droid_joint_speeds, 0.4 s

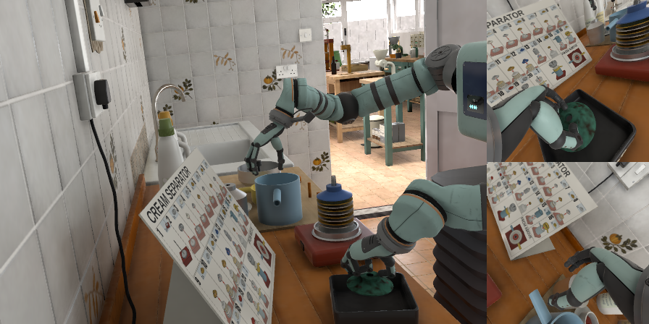R joints 59 39 -40 92 75 -97 68, 571 -135 187, -1 1 -100, 98 19 -1, 55, tips 13 6 105, 20 73 105, 6 74 105. L joints 28 63 -35 98 101 -58 21, 460 263 65, -18 -32 -93, -91 42 3, 18, tips 13 -18 91, 14 -59 92, 5 -38 53. Torso joints 376. Base. Camera 747 1065 502, -9 -97 -23, -99 12 -10

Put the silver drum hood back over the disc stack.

[0.10, -0.06, 0.08, -0.81, -0.18, 0.41, -0.48, 0.31, 0.000, 0.000, 0.000, 0.000, 0.000, 0.000, 0.000, 0.000, 0.000, 0.00, 0.00, 0.00, 0.00, 0.00, 0.00, 0.00, 0.97, 0.000, 0.000, 0.000, 0.000, 0.000, 0.000, 0.000, 0.000, 0.000, 0.000, 0.000, 0.000, 0.000]
